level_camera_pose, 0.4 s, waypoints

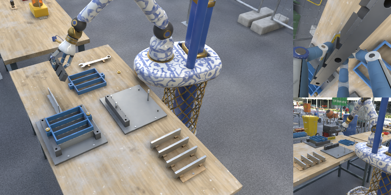R -411 884 1168, -44 83 -34, 68 56 47, 15, tips 0 -28 146, 5 9 142, -4 8 147. Base. Camera 1031, 4 68 73, 100 -5 0
R397721542456583466568556547015t500500500i500500500m500500500 B500500500

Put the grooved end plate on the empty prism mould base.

R398720542455583466568556547017t501530484i478483479m520469475 B465551501
